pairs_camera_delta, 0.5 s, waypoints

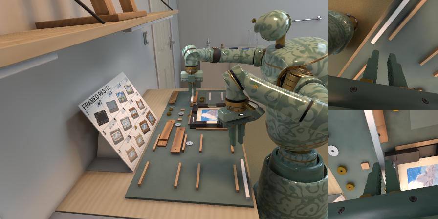R 151 -83 1256, 8 92 39, 98 -2 -18, 9. L 238 103 774, 12 91 41, -96 21 -19, 17. Base. Camera 531, -10 -91 -40

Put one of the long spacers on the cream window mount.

R: position x=+8 y=+46 z=-88 rotation rx=-0.4 ry=+0.8 rz=+0.4 grip=-3 | L: position x=-5 y=+48 z=-110 rotation rx=+2.8 ry=+23.9 rz=+11.1 | base forward=+0 left=+0 turn_left=+0.0
